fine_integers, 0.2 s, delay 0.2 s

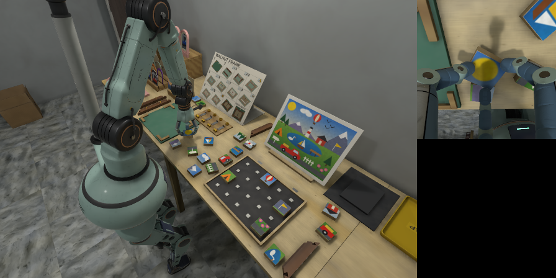R 295 158 65, 0 1 -100, -43 -90 -1, 43, tips 0 -26 146, 28 13 147, -28 14 147. Base. Camera -41 -633 805, 37 63 -69, 85 -53 -4
29521,15797,6534,-30565,6996,5,4264,0,-2607,14565,2780,1341,14690,-2791,1355,14691,0,0,0

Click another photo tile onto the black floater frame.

29749,15349,6748,-30600,6873,19,2801,0,-2010,14335,1398,768,14236,-1404,782,14237,-2,8,-1
